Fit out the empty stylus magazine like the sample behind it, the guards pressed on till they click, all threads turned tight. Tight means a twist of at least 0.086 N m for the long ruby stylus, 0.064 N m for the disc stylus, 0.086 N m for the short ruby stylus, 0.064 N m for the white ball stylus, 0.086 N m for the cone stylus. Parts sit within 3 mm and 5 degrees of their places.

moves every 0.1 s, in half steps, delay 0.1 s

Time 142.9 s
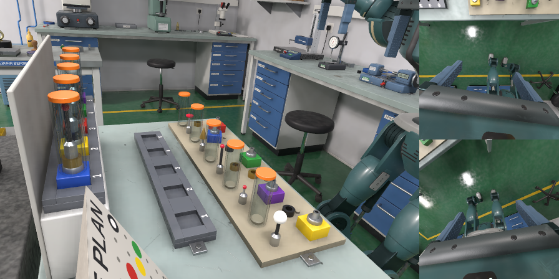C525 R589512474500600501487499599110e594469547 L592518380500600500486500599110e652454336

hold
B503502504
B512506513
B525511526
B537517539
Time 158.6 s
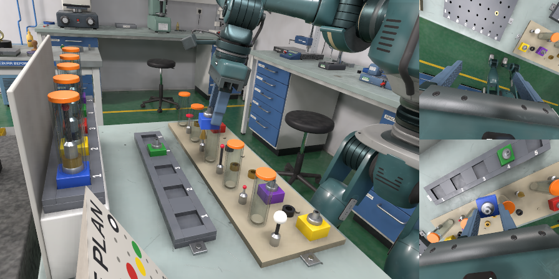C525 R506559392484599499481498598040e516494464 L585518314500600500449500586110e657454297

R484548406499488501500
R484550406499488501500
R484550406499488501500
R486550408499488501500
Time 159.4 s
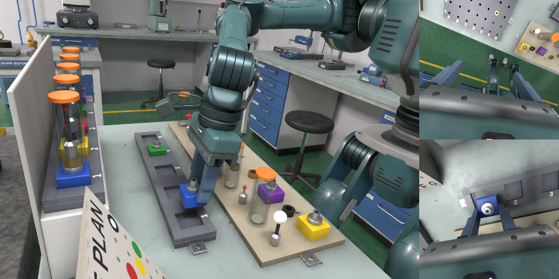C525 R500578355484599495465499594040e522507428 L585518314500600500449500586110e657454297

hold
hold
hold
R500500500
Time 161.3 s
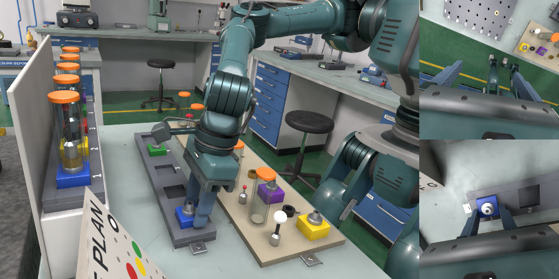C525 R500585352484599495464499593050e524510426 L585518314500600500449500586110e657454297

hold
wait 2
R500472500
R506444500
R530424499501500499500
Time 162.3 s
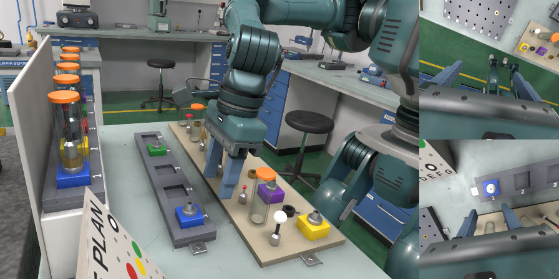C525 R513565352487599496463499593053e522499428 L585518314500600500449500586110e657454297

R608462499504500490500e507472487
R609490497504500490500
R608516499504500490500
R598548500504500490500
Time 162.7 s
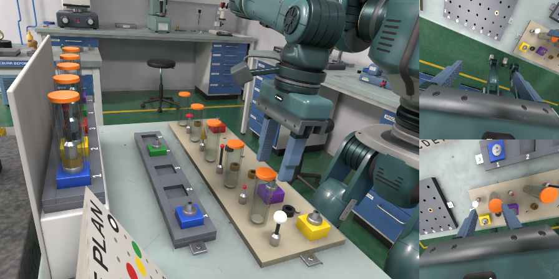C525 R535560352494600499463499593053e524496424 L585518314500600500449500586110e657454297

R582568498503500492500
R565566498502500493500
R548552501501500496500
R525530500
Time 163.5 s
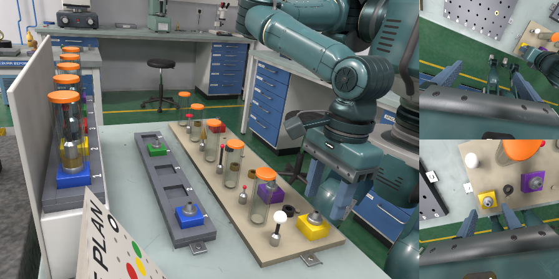C525 R554575352499600501463499593053e527504419 L585518314500600500449500586110e657454297

R500520500
R500540500
R500548500500498497500
R500542500501498499483
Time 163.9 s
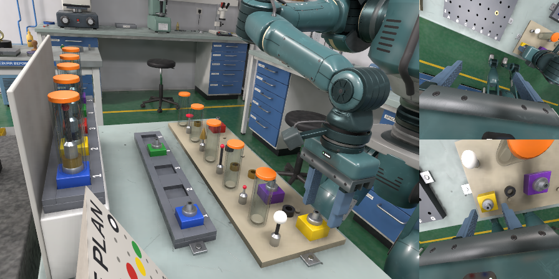C525 R554581352500600501463499593053e527508418 L585518314500600500449500586110e657454297

R500528500500500500500
R501514499
hold
hold
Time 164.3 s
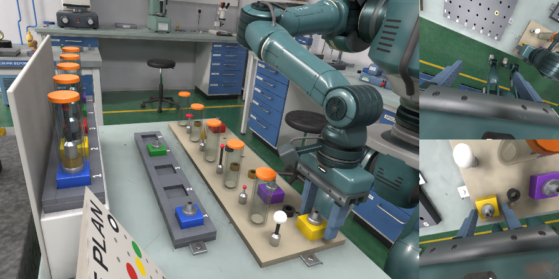C525 R554585352500600501463499593045e528510418 L585518314500600500449500586110e657454297

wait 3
R500500500500500500494
hold
hold
R494474503
R487446504
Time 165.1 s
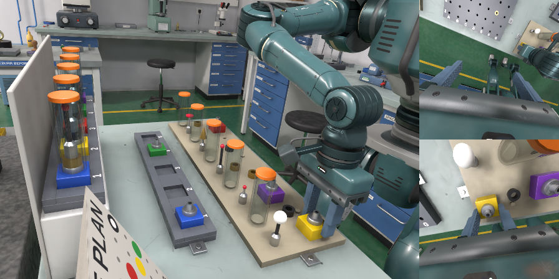C525 R554584352500600501463499593040e527509418 L585518314500600500449500586110e657454297

R476418507
R469404511
R462396512
R456402515
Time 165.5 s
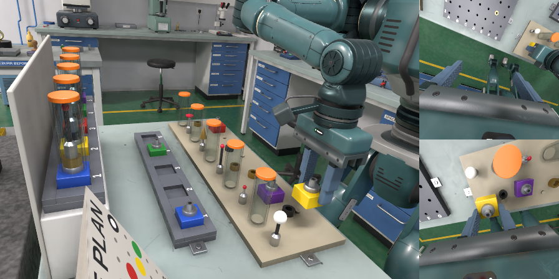C525 R547564354500600501463499593040e524499423 L585518314500600500449500586110e657454297

R439430520
R419460526
R405486531
R398504533
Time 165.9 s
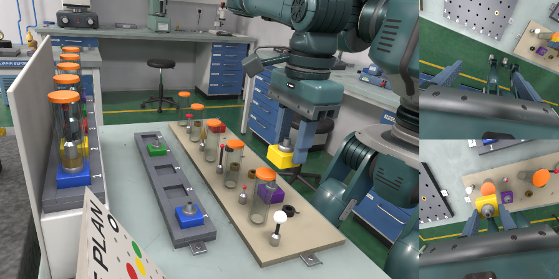C525 R532554359500600501463499593040e520494432 L585518314500600500449500586110e657454297

R399526534
R405542531
R412560530
R419568526
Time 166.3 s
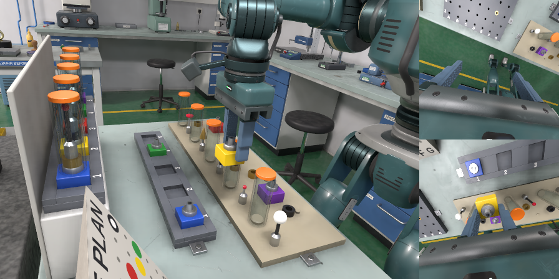C525 R511562366501600501463499593040e518499439 L585518314500600500449500586110e657454297

R420574527
R425572526
R436560520499502501500
R450544515
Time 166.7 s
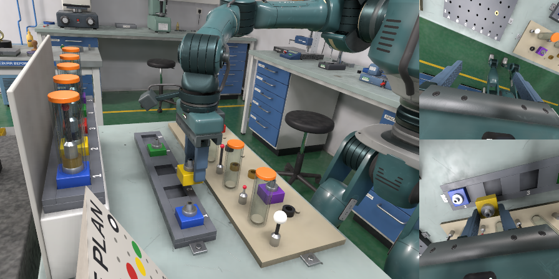C525 R496577371501600501463499593040e518507440 L585518314500600500449500586110e657454297

R474522508
hold
hold
R500498500
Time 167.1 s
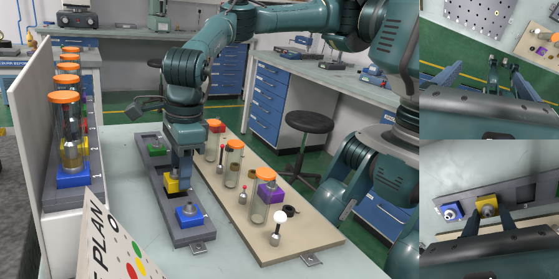C525 R492580372500600501463500593040e518509440 L585518314500600500449500586110e657454297

R500500500
R500506500
R501512499500500503500
R501514499
R501514499
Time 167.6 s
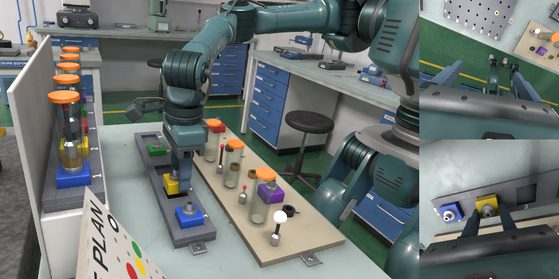C525 R492582372499600501463499593040e518510440 L585518314500600500449500586110e657454297

R500516500
R499516501
hold
hold
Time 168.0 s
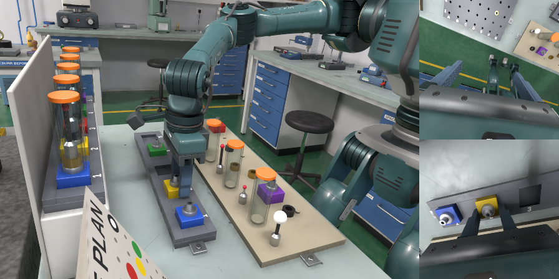C525 R492585372499600501463499593040e519511439 L585518314500600500449500586110e657454297

R500500500
hold
R500500500500500500513
hold
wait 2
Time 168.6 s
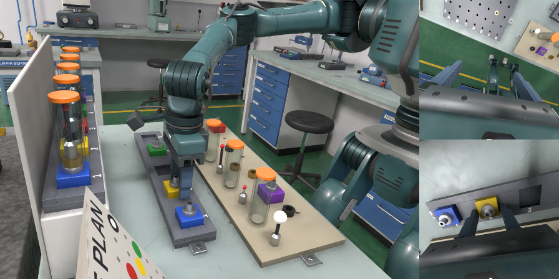C525 R492585372499600501463499593053e519511439 L585518314500600500449500586110e657454297

hold
hold
R501474499
R507446499500500500497
R527424502e491452523
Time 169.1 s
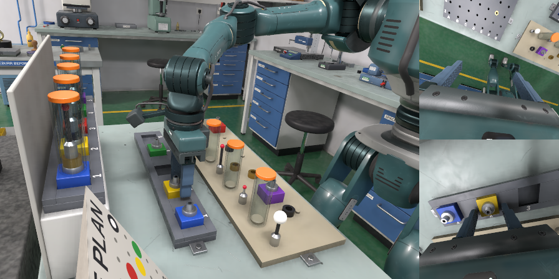C525 R493580372499600501463499593053e518509440 L585518314500600500449500586110e657454297

R552418502501502499500
R572418502
R583428503501502499500
R592440503500504497500
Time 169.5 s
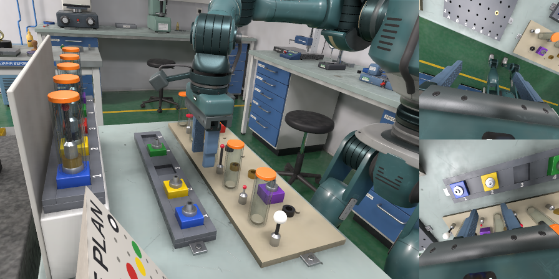C525 R507563372499600501464499593050e517499445 L585518314501600500449500586110e657454297

R598456503500504497500
R600480503501504499500
R595504503
R574544501500502497500
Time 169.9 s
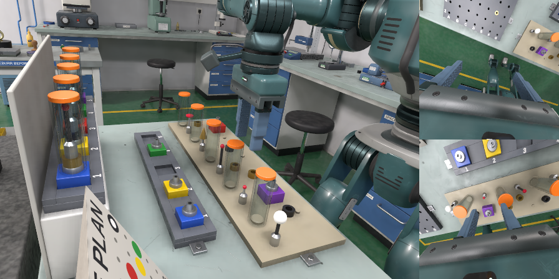C525 R527558373499600501467499594050e517495446 L585518314500600500449500586110e657454297

R552576502500502497500
R534580500e503534483
R521564499
R511536500
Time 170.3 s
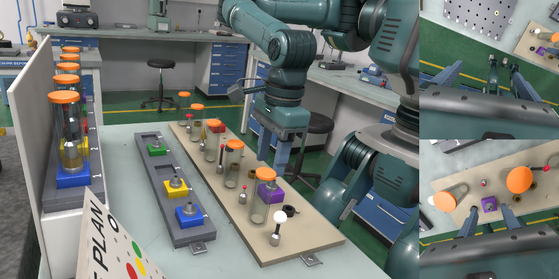C525 R535573373500600501468499595050e517502443 L585518314500600500449500586110e657454297

R503512500
R500502500
hold
R500504500
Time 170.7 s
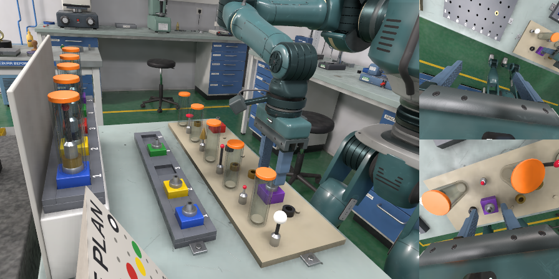C525 R536575373500600501468499595050e517503443 L585518314500600500449500586110e657454297

R500520500
R500540500
R500546500
R500542500500500500486
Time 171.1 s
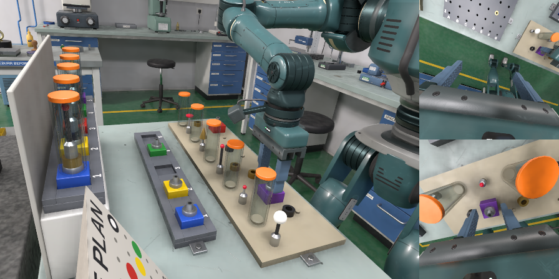C525 R536582373500600501468499595050e518507442 L585518314500600500449500586110e657454297

R500526500
R500514500
hold
hold
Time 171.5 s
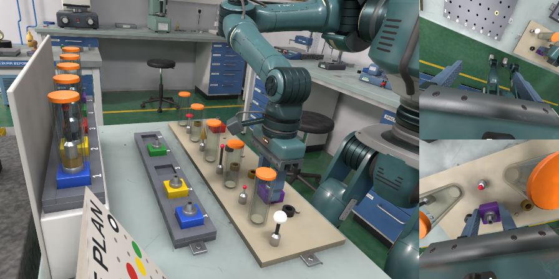C525 R536585373500600501468499595040e518509442 L585517314500600500449500586110e657454297

R500506500500500500494
hold
R500502500
R497480503
R493450504
R486416511
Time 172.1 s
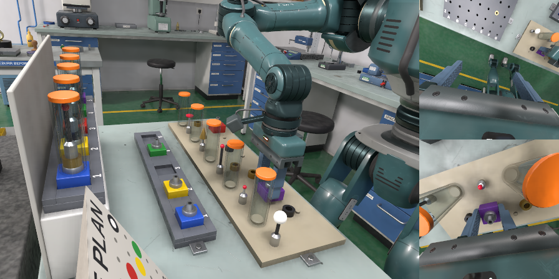C525 R535580374500600501468499595040e517506443 L585518314500600500449500586110e657454297

R479398518
R471392522
R467400526
R451428539500498500500
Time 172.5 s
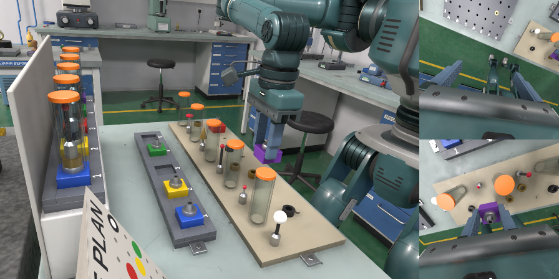C525 R530558378500600501468499595040e516495451 L585518314500600500449500586110e657454297

R436462551e498480561
R421486563e500488569
R416500568
R411506570500498500500
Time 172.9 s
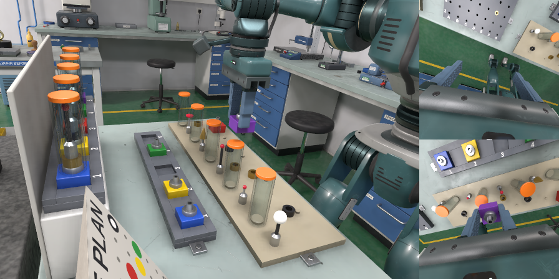C525 R514554391501600501467500594040e516493465 L585518314500600500449500586110e657454297

R411508570
R410512571501498501500
R414518570501498501500
R417532567
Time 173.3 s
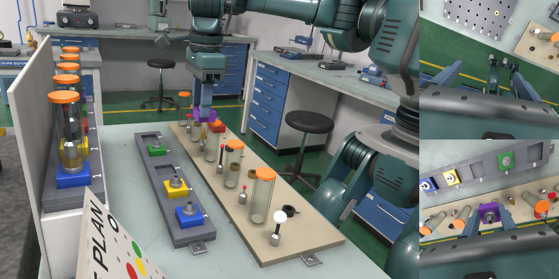C525 R496556406501600501465499594040e518496476 L585517314500600500449500586110e657454297

R423548561
R426556558500498500500
R426560558
R427562560e501522504
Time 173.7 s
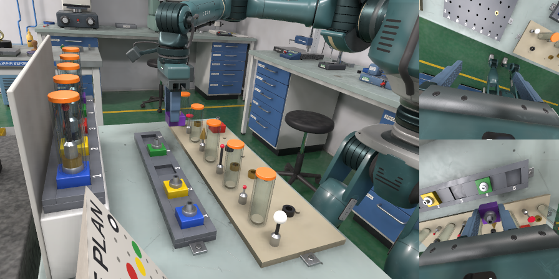C525 R479568419502600501464500593040e519501480 L585518314500600500449500586110e657454297

R430560557e501516499
R440550547e497516489
R453536535501498501500e497518486
R474520519
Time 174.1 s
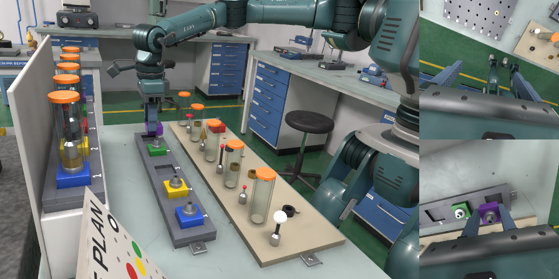C525 R467579429502600501464500593040e518505479 L585517314500600500449500586110e657453297

hold
R500498497499500501500
hold
R500498500
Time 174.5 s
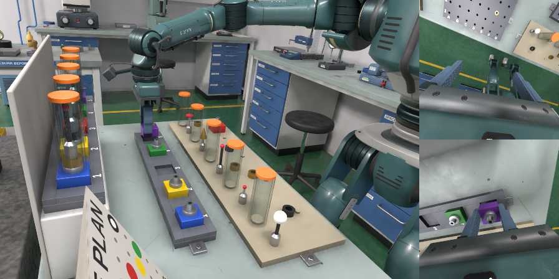C525 R466579430501600501464500593040e518506479 L585518314500600500449500586110e657453297

hold
hold
R501506499
R501512499
R500516500
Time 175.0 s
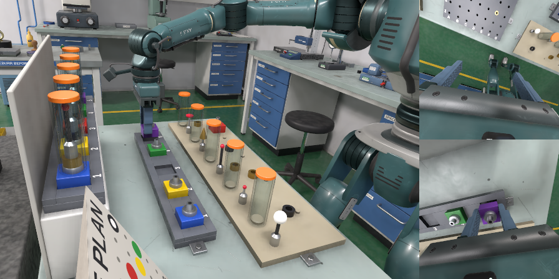C525 R466581430501600501464500593040e518506478 L585518314500600500449500586110e657453297

R500516500
R500516500
R500514500
hold
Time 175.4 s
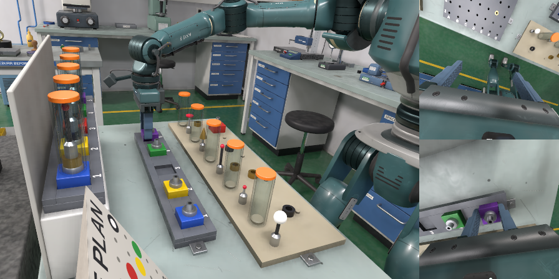C525 R466584430501600501464500593040e518508477 L585518314500600500449500586110e657453297

hold
hold
R500500500500500500513
hold
hold
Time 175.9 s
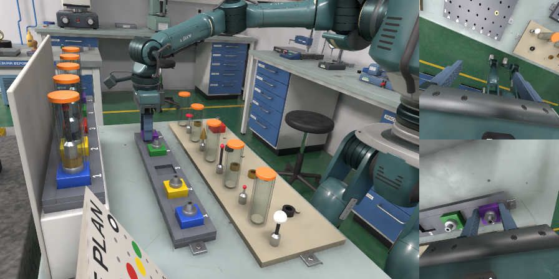C525 R466584430501600501464500593050e518508477 L585518314500600500449500586110e657453297

hold
hold
hold
R501474501
R507444504500500500508
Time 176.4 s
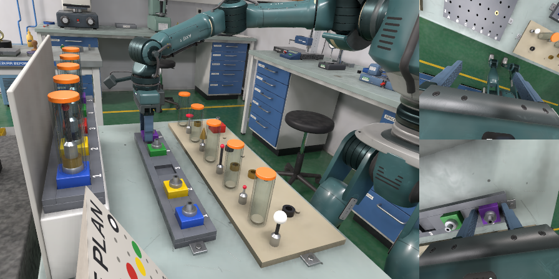C525 R466583430501600501463500593053e518507478 L585518314500600500449500586110e657453297

R529424516
R553422529
R572426542
R581436546500498500500
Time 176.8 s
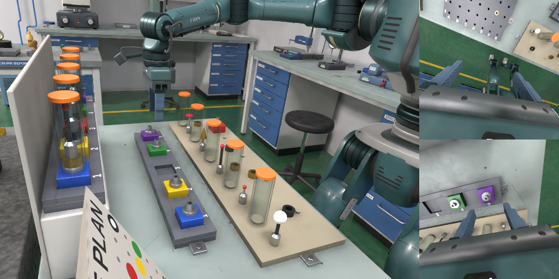C525 R476567435500600500464500593061e523500491 L585518314500600500449500586110e657453297

R591450551
R595466552
R600490554
R598512555
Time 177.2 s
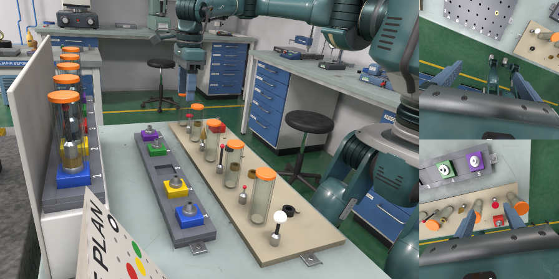C525 R495559446500600500463499593061e534498509 L585518314500600500449500586110e657453297

R587544549500498497500
R576568541
R558568530
R542554523
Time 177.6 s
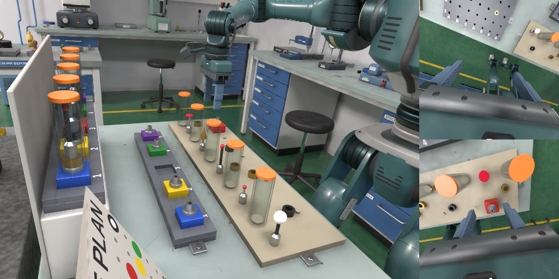C525 R511571455500600500462500592061e545500519 L585518314500600500449500586110e657453297

R524532513
hold
hold
hold
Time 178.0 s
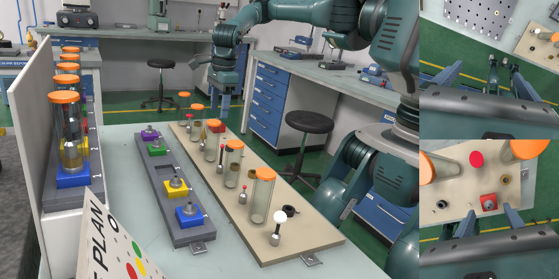C525 R514575457501600500462500592061e547501521 L585518314500600500449500586110e657453297

R500520500
R500540500
R500548500
R500542500500500500475
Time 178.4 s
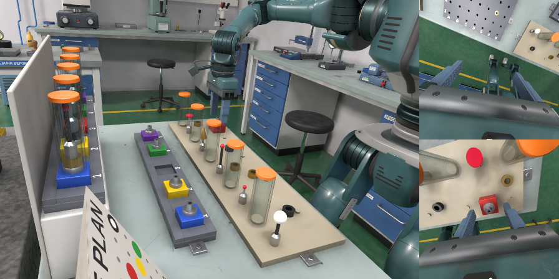C525 R514581456501600501462500592061e545502519 L585518314500600500449500586110e657453297

R500528500
R500514500
hold
hold
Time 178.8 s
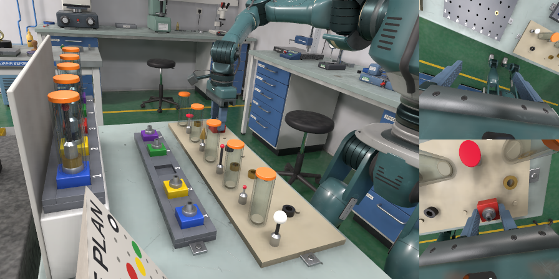C525 R514585457501600501462500592040e544502519 L585518314500600500449500586110e657453297

hold
R500500500500500500494
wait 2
R496474496
R493444487
R488418473
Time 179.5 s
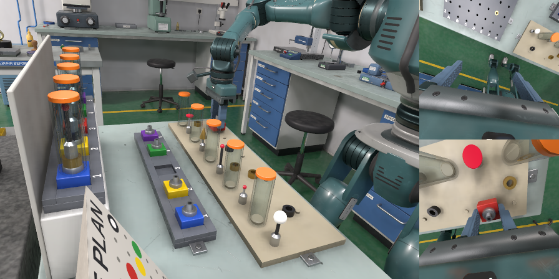C525 R514580455501600501462500592040e544502519 L585518314500600500449500586110e657453297

R481406460
R477400450
R474406444e458478460 Le501500501
R468432430e446476441
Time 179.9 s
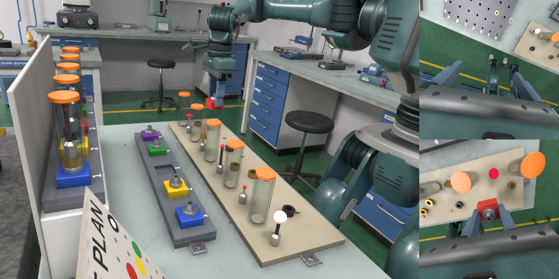C525 R509560445501600501462500592040e538499513 L585518314500600500449500586110e657453297

R460462416e439480428
R455490405500502500500e435488410
R452510399e439496403
R455534402e449504405
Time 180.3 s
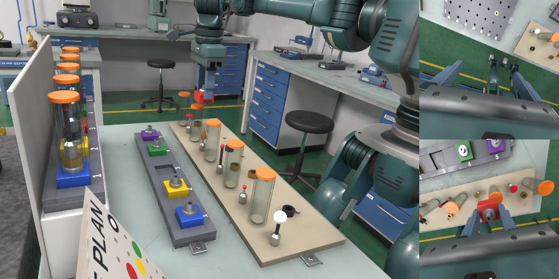C525 R500556426501600501463499593040e525496495 L585518314500600500449500586110e657454297

R457550407
R459560415
R459566415
R460568416
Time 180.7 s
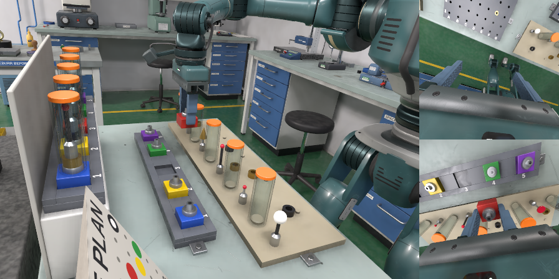C525 R491567407501600501463499593040e517500475 L585518314500600500449500586110e657454297

R460568419
R466558430500502503500
R475544449
R485524473499500501500
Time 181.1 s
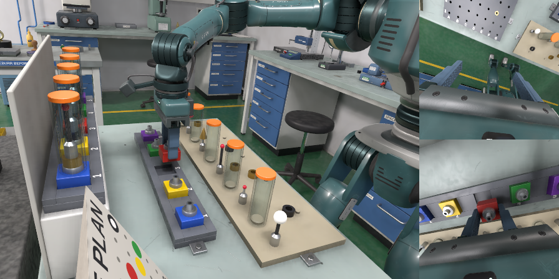C525 R484579392501600501464499593040e516507457 L585518314500600500449500586110e657454297

hold
R499500501
hold
hold
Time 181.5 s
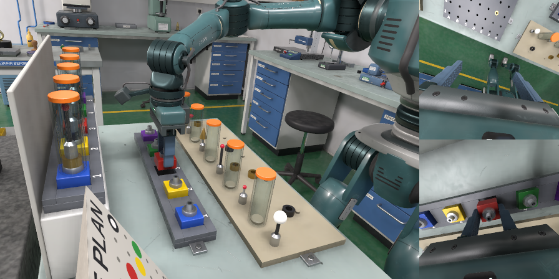C525 R483580391500600501463499593040e516508455 L585518314500600500449500586110e657454297

hold
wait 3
R499506501
R499512501
R500516500
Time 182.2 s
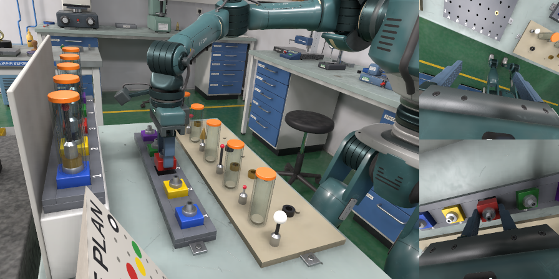C525 R483582392501600501463499593040e516508455 L585518314500600500449500586110e657454297

R501516499
R503516500
R500514500
hold
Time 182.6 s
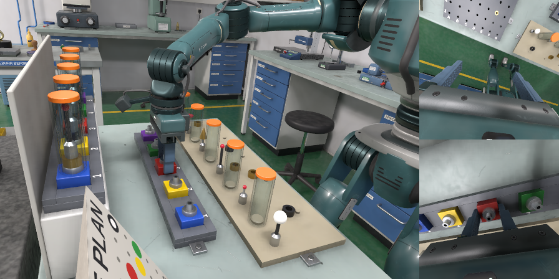C525 R483585391501600501463499593040e516510455 L585518314500600500449500586110e657454297

R500502500
R500500500500500503500
hold
R500500500500500500500
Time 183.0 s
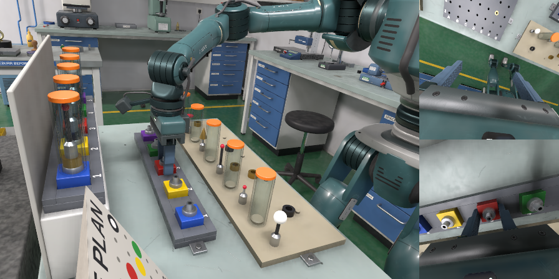C525 R483585391499600501463499593040e516510455 L585518314500600500449500586110e657454297

hold
R500502500500500500513
hold
hold
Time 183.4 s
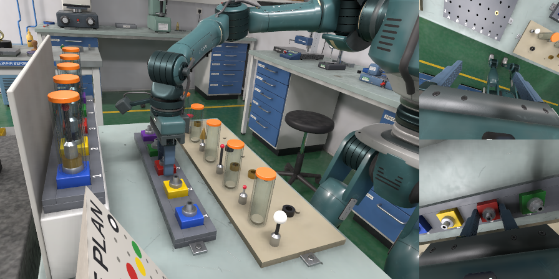C525 R483585391500600501463499593052e516510455 L585518314500600500449500586110e657454297

hold
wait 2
R501474501
R506446506500500500492
R522426520500502500500
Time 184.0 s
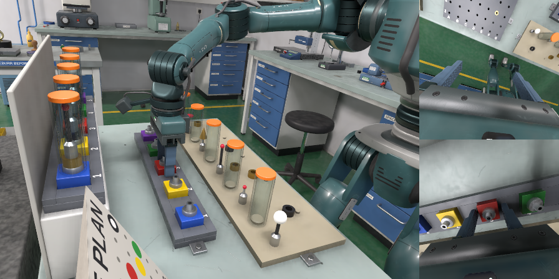C525 R483582391500600501463499593053e516507456 L585518314500600500449500586110e657454297

R543424539500506500500
R557430553501506499500
R567436560501506499500e509462581 Le499500501
R573444563500508497500e516464582
